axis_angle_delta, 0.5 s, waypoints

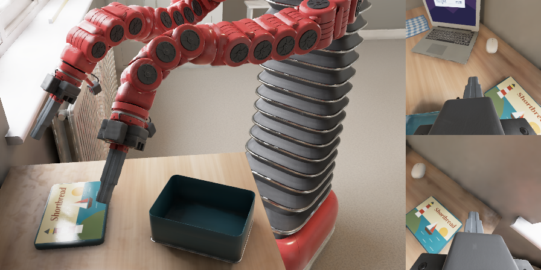R 821 -215 141, 66 -10 -75, -16 -99 0, 0. L 864 71 141, 68 22 -70, 30 -95 0, 0. Camera 1176 547 622, -66 -52 -54, -62 78 0

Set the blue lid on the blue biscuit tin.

right position: 0.0 -0.1 -7.6
left position: 0.1 0.0 -7.5
